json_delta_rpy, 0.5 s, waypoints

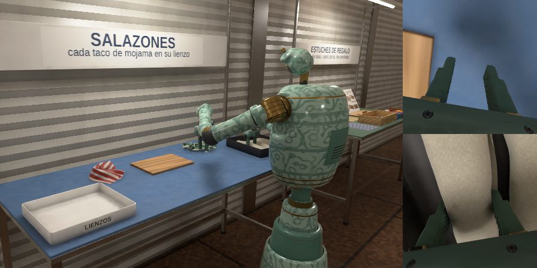R 553 -283 28, 0 -1 -100, -12 -99 1, 50. L 519 201 114, 1 0 -100, -100 -2 -1, 38. Base. Camera -795 1474 643, 70 -67 -24, -69 -73 2

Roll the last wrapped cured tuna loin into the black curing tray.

{"right": {"position": {"x": -2.0, "y": -13.4, "z": -2.7}, "rotation": {"roll": 0.0, "pitch": 0.0, "yaw": -0.1}, "grip": 0.42}, "left": {"position": {"x": -0.3, "y": -0.1, "z": 0.0}}, "base": {"forward": 0.0, "left": 0.2, "turn_left": 0.0}}
